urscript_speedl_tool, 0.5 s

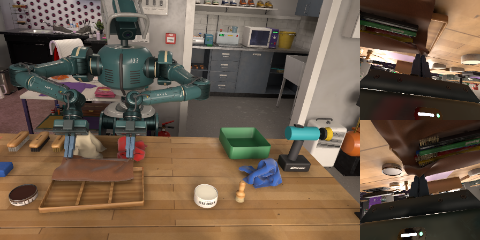R -362 496 729, 7 73 -68, 99 1 11, 2. L -153 498 749, 3 74 -67, 100 0 5, 1. Base. Camera 604, 2 43 90, 100 -6 0

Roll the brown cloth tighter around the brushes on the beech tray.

speedl(in_tool([0.047, 0.005, 0.020, -0.01, 0.00, 0.00]), a=5) # right
rq_move(249) # right
speedl(in_tool([0.047, 0.003, 0.020, 0.00, 0.00, 0.00]), a=5) # left
rq_move(255) # left
set_base([0.000, 0.000, 0.000])
